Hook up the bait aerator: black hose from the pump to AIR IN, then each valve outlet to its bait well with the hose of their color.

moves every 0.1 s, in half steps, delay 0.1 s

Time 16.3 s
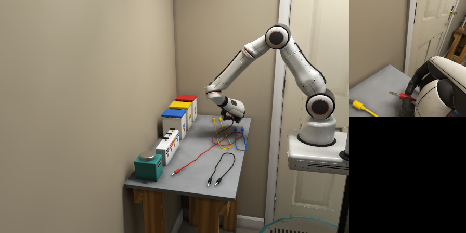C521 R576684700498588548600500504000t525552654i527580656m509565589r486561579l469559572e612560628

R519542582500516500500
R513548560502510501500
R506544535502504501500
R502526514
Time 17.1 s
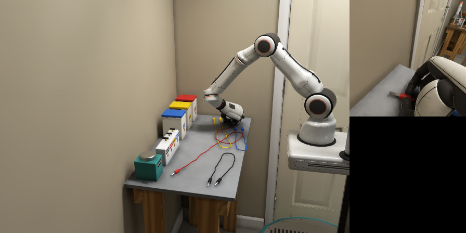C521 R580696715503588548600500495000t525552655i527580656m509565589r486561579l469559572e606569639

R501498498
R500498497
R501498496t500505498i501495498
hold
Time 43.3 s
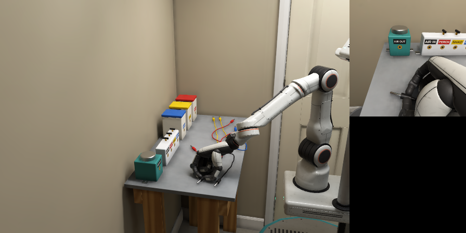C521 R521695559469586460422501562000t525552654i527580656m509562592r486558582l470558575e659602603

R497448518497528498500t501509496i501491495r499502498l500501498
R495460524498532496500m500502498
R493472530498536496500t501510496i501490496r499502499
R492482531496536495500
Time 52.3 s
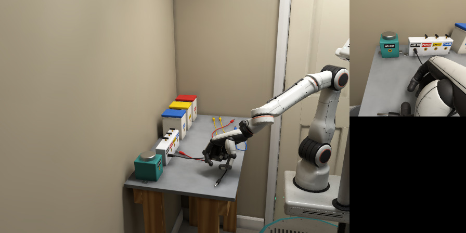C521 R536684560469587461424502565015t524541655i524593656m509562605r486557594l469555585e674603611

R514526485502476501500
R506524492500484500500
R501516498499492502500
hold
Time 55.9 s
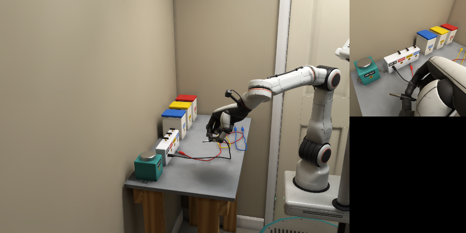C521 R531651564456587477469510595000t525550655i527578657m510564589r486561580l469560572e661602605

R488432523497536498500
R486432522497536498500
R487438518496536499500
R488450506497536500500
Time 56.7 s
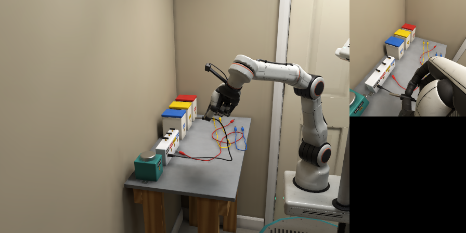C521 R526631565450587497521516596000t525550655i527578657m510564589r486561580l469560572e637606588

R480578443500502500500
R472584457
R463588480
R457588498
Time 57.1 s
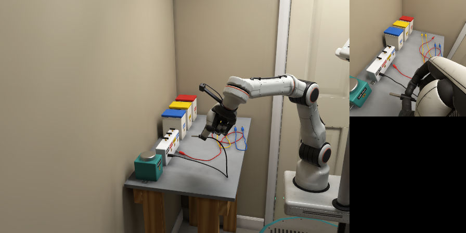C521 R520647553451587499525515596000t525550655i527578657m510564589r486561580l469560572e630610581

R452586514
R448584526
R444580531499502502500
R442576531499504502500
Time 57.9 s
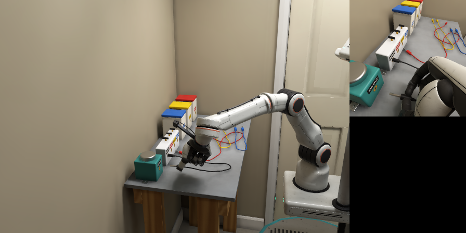C521 R497683560451587500529517594000t525550655i527578657m510564589r486561580l469560572e614619578

R481512508499504502500
R495502504
hold
Rt502508497i500493496r499501499
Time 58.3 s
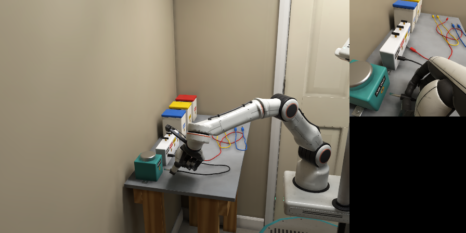C521 R491687563450587501533517593000t525550655i527578657m510564589r486561580l469560572e609623577

R500496503t502505498i500495498m500501499
R494494505498504499500
R487492508500506497500
R484494508i501495497
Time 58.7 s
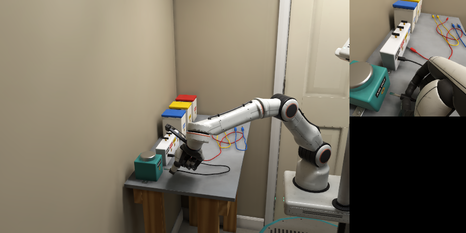C521 R490687563450587502534518592000t526550655i526579657m510564588r485561579l469560572e608624577

R484498508i501494496m500500501
R485498506i501495497
R486496505
R492496504
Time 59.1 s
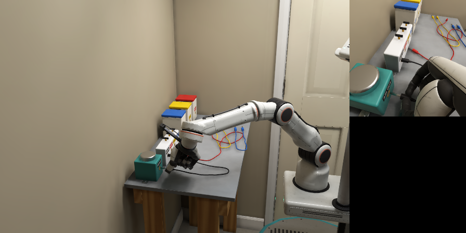C521 R487686565452587503536517592000t526550655i526579657m510565589r485561579l469560572e604628576

hold
hold
hold
hold
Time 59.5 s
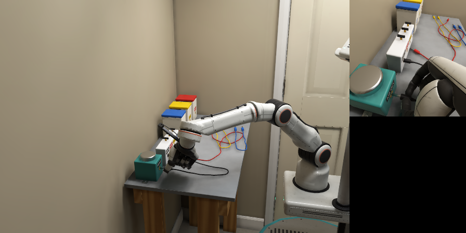C521 R485686565451587503536517592000t526550655i526579657m510564589r485561579l469560572e603629576

Rt501507497i501493496m500499501r500500501l501499501
R502498501t501512495i502489494m500499502r500499502l501499502
R498498503t502515493i503486491m500499501r500500501l501499501
R495498504
R494498505t502516493i503485492m500500499r500501499l500500499
R494496505
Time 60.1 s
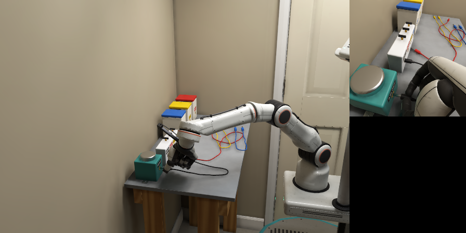C521 R484686565451587503536517592000t525550654i526578656m510563590r486561581l469559573e602629576

R491496506m500501499r500500499
R488498506t504519491i504482490
R486500509t504522489i504479487
R483498510500500500500t505524487i505477485
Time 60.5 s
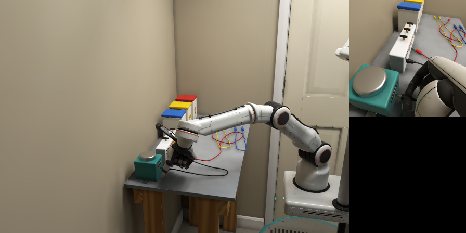C521 R483686566451587503536517592000t524551654i526578657m510564589r486561580l468559572e600631575

R482498507t506527485i506474483
R481498508t507530482i506471480
R479498512t506531481i507470479
R476498512
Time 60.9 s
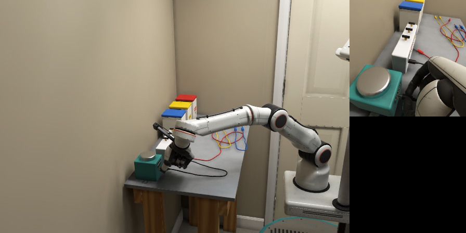C521 R481686566452588503536517592000t522552654i526579657m510564589r486561580l468559572e598634575

R473498512500500500500
R473498512
hold
hold
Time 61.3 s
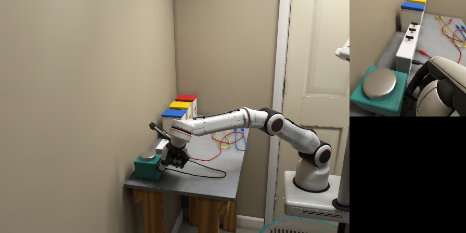C521 R478686567452588503537517591000t520552654i526579657m510564589r486561580l468559572e595638575

Rt509529483i507471479
R496498505500500500500t504514493i503485491
R503498502498502499500t500499500i500499500
R504498501i500501500
Rt500499500i500502500
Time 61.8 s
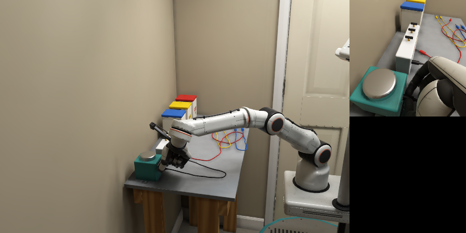C521 R478686567452588503538518591000t520552654i526579657m510564589r486561580l468559572e595637575

R504500501t500499500i500502500
R509496502t500497500i499503500
R519480502502502501500t502490501i498511499m500498506r500498505l500499502
R534464505503506500500t504486502i499512499m500497510l501497508
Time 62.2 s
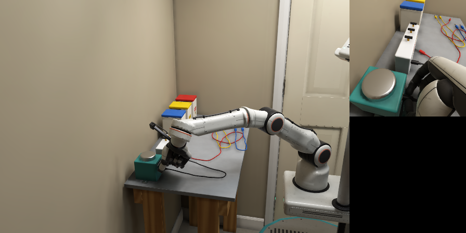C521 R478686567453588503538518591003t519549654i526582657m510564589r486561580l468559572e595637575

R550460527506514499500t504492500i499508499m499498511r500496506l501498505
R557470555508520499500t503500500i500502500m499500509r500498507
R551486576508522499500t501503499r500499506l501498504
R544502585510524497500m500500503r500501505
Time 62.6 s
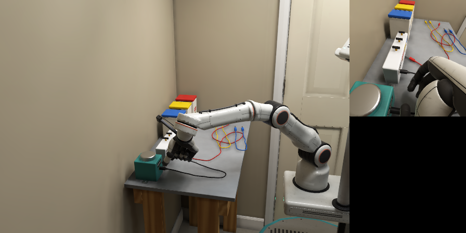C521 R488679573453588510546514588017t524538655i524593656m509561602r486557587l469556578e601629577

R540510590510526497500m500500502r500500503l501499504
R539510589510524497500r500500502
R540510590511524496500l501501502
R539512589511524496500r500500501
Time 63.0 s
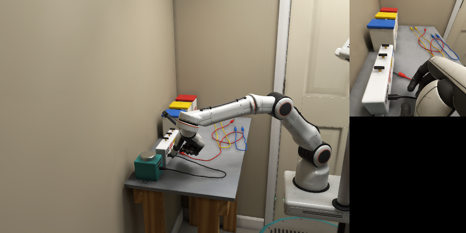C521 R496680593456587524560509579015t524540654i525593657m509561605r486557593l470555583e606623584

R533522582511524496500
R526532569508522496500l500500501
R516538549508516496500
R507534528505510496500
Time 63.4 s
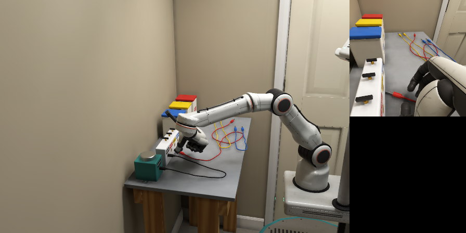C521 R504685611463586536573503568015t524541654i525593657m509561605r486557594l470555584e606622589

R504522511
R502506504
hold
R502496501500502500500
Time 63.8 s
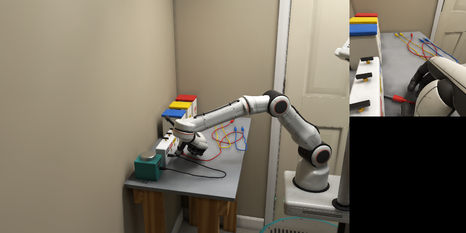C521 R504690614466585539576500565015t524541654i525593657m509561605r486557594l470555585e604623589

hold
hold
R497508520499496502500t500502500i500497500
R491518536500492503500t500505500i500495500
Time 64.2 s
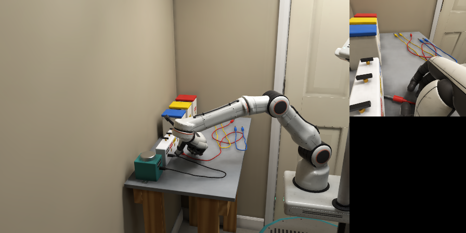C521 R504690615466585540576500565015t524541654i525593657m509561605r486557594l470555585e604623590

R493522530i500495500
R496522512500498500500i500495500
R499514504t500497500i501495500
R500506503i501494500
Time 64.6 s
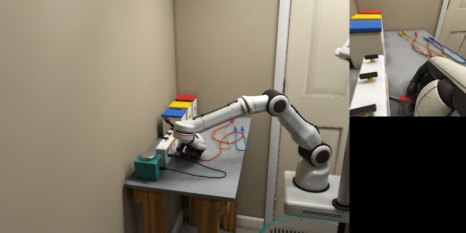C521 R502695619465585539574500567008t524545654i525588657m509561605r486557594l470555585e603623591

Ri500494500
Ri500495500
Ri500495500
Ri501494499
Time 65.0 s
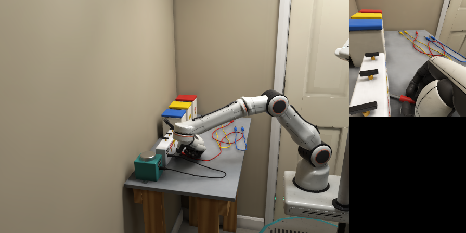C521 R502696620465585539574500567008t524542654i526582657m509561605r486557594l470555585e603624591

Ri501494499
Rt500503500i500499499
Rt501508499i501496498m500501499r500500498l500501498
Rt501512497i501493496m500500495r500500496l501500496
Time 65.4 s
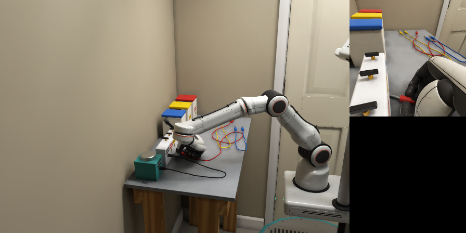C521 R502696620465585539574500567005t524542654i526576656m509561605r486557594l470555585e603624591

Rt501507498i501495498r500500496l501501496
Rm500500495r500500496l501501496
R506494499i501495498m500500496r500500496l501501496
R521478496499498502500m500500496r500500496
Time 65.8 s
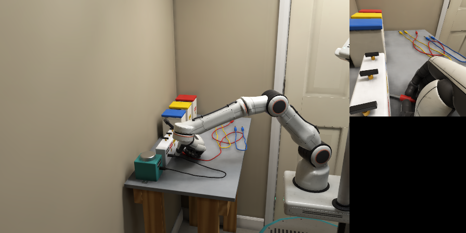C521 R502696620465585539574500567001t525547654i527576656m509562599r486557589l470556579e603623591

R536458489498494503500m500500496r500501496l500501497
R544446481492484507500t501506498i501494497m500500496r500501496l500501497
R545448474488476509500t500508497i501493496m500500496r500501496l500501497
R533464470484474511500i501492496m500500496r499501496l500501497
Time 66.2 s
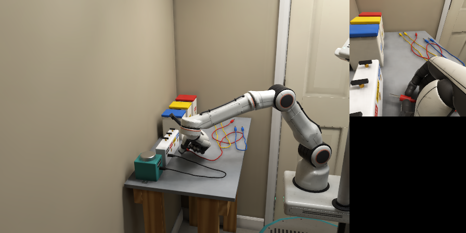C521 R509687616458585532567506574001t525547654i527575656m509562594r486558583l470558575e619613593

R519482472483472510500t501510496i502491495m500501497
R512490474482470507500t502511496i502490495m500502498r499502498l500501498
R509492474482470507500m500502498l500501499
R494500481482472507500t502512495i502489494r500502499
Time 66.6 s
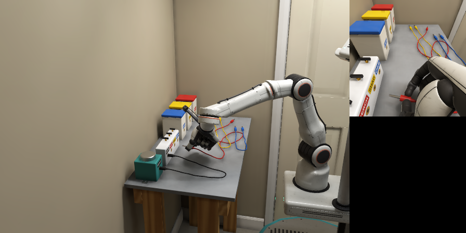C521 R512683608447584511549519585001t524547654i527575656m509563590r486559580l469559572e634606597

R477508490482474507500r500502499
R466516502486480505500
R467516508493490502500
R480510507497496500500
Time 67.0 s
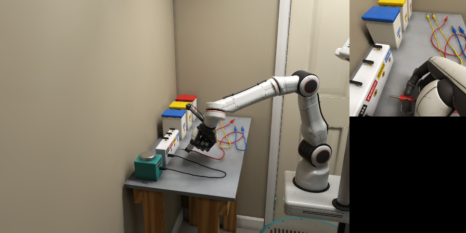C521 R507685605443582494534530589001t524547655i529575657m509564589r486561579l469560572e636605598

R494502505
hold
hold
R495496504498504496500
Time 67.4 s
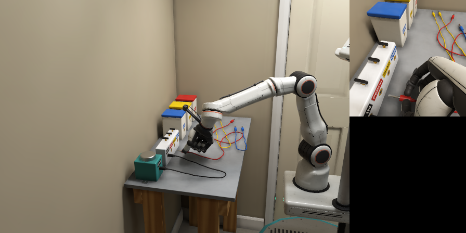C521 R505687606444582492532531589001t524547655i529575657m509564589r486561579l469560572e634606599

R488494506498508493500
R485496506498506493500
R486498505498504493500
R488498506
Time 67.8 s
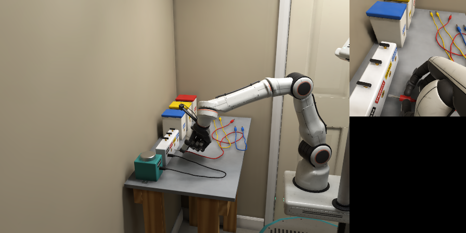C521 R503687606447584493537531588001t524547655i529575657m509564589r486561579l469560572e629607598

R488498506
R488498506
R489496504
Rt503513495i500488494
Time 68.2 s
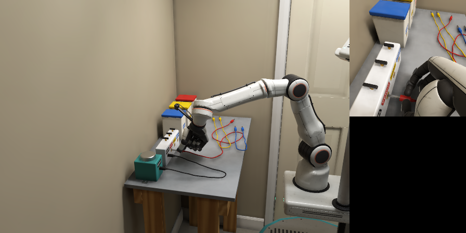C521 R499687608448585493539530587001t524547655i529575657m509564589r486561579l469560572e625609598

hold
hold
hold
R500498503t503516493i501486491m500500501r500500501l501500501
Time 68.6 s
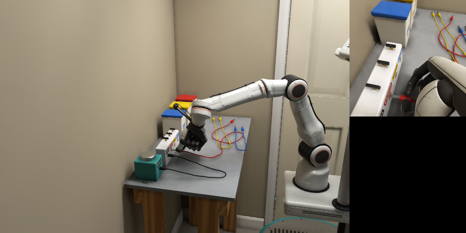C521 R499687608448585493538530587001t525547655i529575657m509564589r486561579l469560572e625609598

R498498503t505526487i503477484m500499502l501499502
R495498504t506533481i506471478l501499501
R494498505m500500501
R492498507500498500500t506534480i507470477m500501499r499500499l500500499
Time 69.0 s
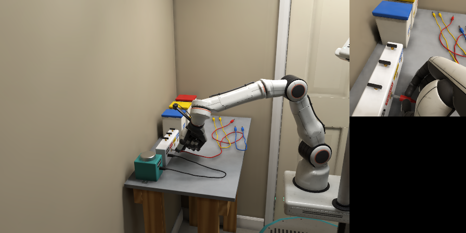C521 R498686608448585493538530587000t525548655i526575657m509563590r486561581l469559573e624610598

R492498507500496500500
R491498508499496502500l500501499
R488498509499496502500
R484498508
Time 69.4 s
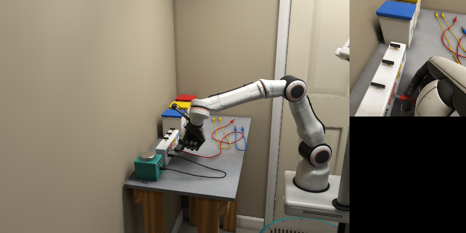C521 R496687608448585491536531588000t524548655i526575657m509564589r485560580l468559572e623610598

R482500507500498500500
R482498507
R478498509
R476498509502502501500t505533481r500501499
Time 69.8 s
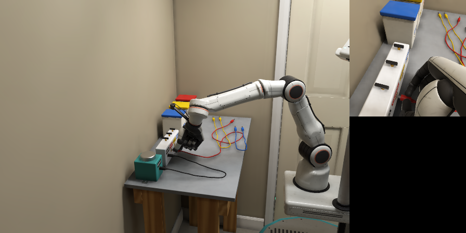C521 R494687609449585490534531589000t524549655i526575657m509564589r485561580l468560572e622611598

R472498511
R470498510
R477498508
hold
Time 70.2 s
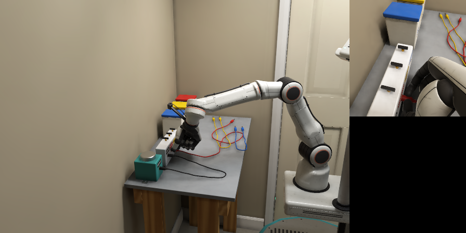C521 R491686610448585491535530588000t521549654i526576658m509564589r485561579l468560572e619612598

hold
hold
R492498504500500500500t504517492i504482489
R500498503t501500500i500499500
R503498500500500500500t500499500i500501500
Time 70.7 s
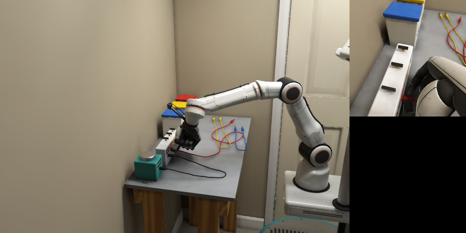C521 R491686610448585491535531588000t521549654i526575658m509564589r485561579l468560572e619612598

R503500500t500499500i500502500
Rt500498500i500502500
R506498502500502500500t500498500i500502500
R521482506503506500500t501492500i498512499m500497504r500498505l501498504
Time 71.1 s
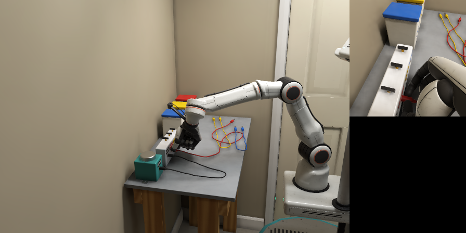C521 R491686610448585492536531588003t521547655i526578658m509564589r485561579l468560572e620612598

R536466515503512500500t503490501i498513498m500499508
R551464536506518499500t503494500i499509499m500499508r500497510l501497508
R559472561507522498500t502501500i500502500m500500509r500499506l501499504
R560482577507524498500t501505499m500500508r500500505
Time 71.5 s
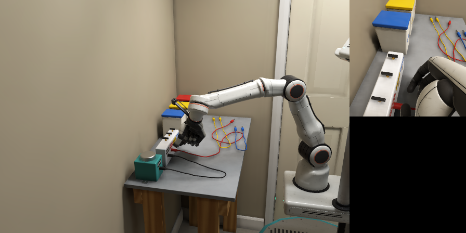C521 R498681614448585498543528586017t523538655i525590656m509562596r486559585l469557577e624609598

R555488583507524498500t501505500r500500503l501500502
R551496586508524496500r500500503
R549500589508524496500m499500502r500500503l500500502
R547504590506524495500r500499502l500500502
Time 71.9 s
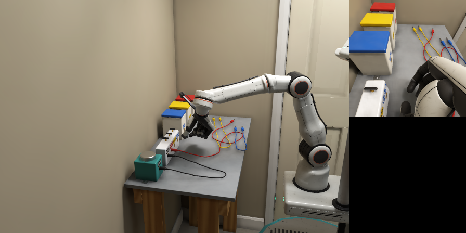C521 R510678632449586511558524578012t524543655i525590657m509562604r486558591l469556581e630607602

R545502591505522496500m500500501l500500502
R546504589507522498500r500499501
R547504590508524496500l501499501
R544502588506522495500l501499501
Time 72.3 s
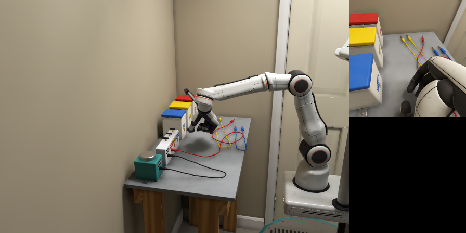C521 R522680655455586524572519567011t524543655i525590657m509562605r486557594l469556583e632606606

R544504588506522495500
R547504590506524495500
R547504588506524495500
R546502589506522495500
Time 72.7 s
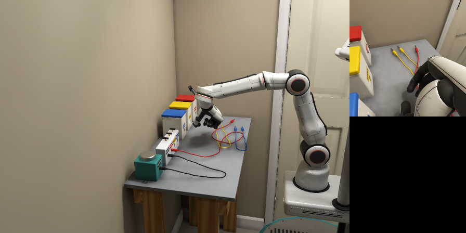C521 R531681672461586533581515557011t524543655i525590657m509562605r486557594l470555584e632607609

R543504590506522495500
R545504591506522495500
R544504588506522495500
R544506588506524492500
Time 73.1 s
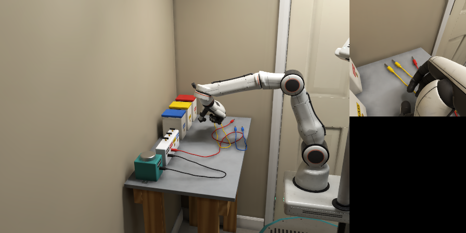C521 R541682692471586542590510543011t524543655i525590657m509562605r486557594l470555584e629608614

R543512587506524492500
R538520583505524494500
R533524572506524495500
R523528552505520494500
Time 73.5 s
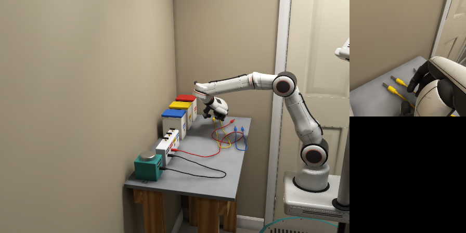C521 R551685712483586548596504527011t524543655i525590657m509562605r486557594l470555584e622612622

R512528531504514495500
R505518514
R503504502503502500500
hold
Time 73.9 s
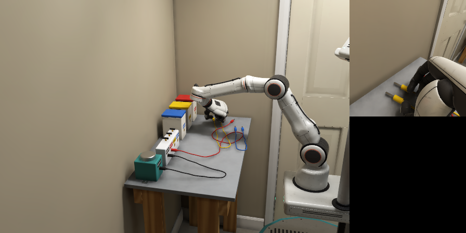C521 R554690720491585551599500516011t524543655i525590657m509562605r486557594l470555584e617617628

hold
hold
hold
R501500496
hold
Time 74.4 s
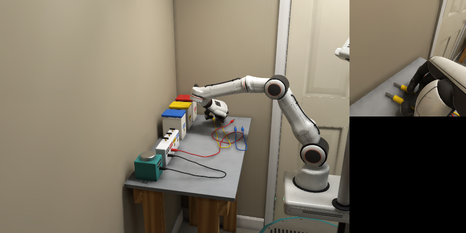C521 R555690720492585552599500516011t524543655i525590657m509562605r486557594l470555584e617617627

hold
hold
R492502511500508500500
R483508522497512500500
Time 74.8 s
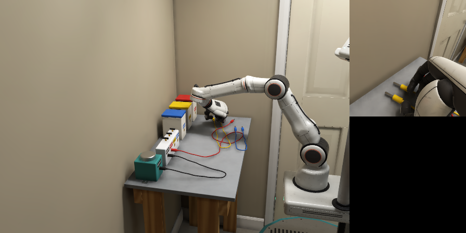C521 R554690720492585552599500516011t524543655i525590657m509562605r486557594l470555584e617617627

R478516526498502499500
R477514520502492501500
R478510509502486501500
R480508503502484501500
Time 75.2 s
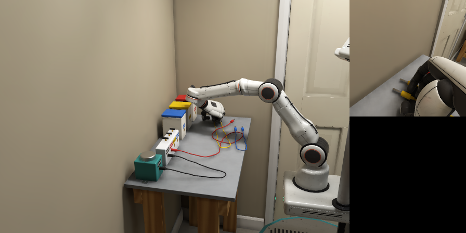C521 R550693725493585552599500513011t524543655i525590657m509562605r486557594l470555584e611622632

R488504499502488501500
hold
R501498498
hold
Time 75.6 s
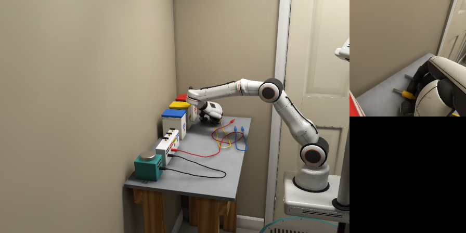C521 R547695725489585551598500521011t524543655i525590657m509562605r486557594l470555584e611621631

hold
hold
R503502500500498500500t500505500i500494500
R504506501
